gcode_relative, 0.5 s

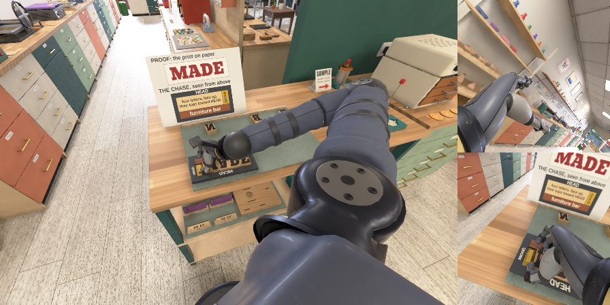R 438 -296 54, 24 36 -90, 83 -55 0, 29, tips 15 16 108, 16 77 109, 6 44 74, -10 40 66, -22 39 59. L 532 252 321, 90 -41 13, -35 -88 -33, 96, tips 15 12 123, 21 -106 124, 4 -106 125, -13 -107 122, -28 -104 102. Base. Head -49 47. Camera 102 -60 542, 45 -52 -73, -76 -65 0

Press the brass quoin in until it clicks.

T1 G91 G1 X2.2 Y2.7 Z-11.0 A-4.0 B2.9 C-0.1 S24.8
T1 M100 (thumb) 0.4 2.4 -0.8
T1 M100 (index) 0.2 -1.9 0.3
T1 M100 (ring) 0.0 1.0 -0.6
T1 M100 (little) 0.3 -0.1 1.0
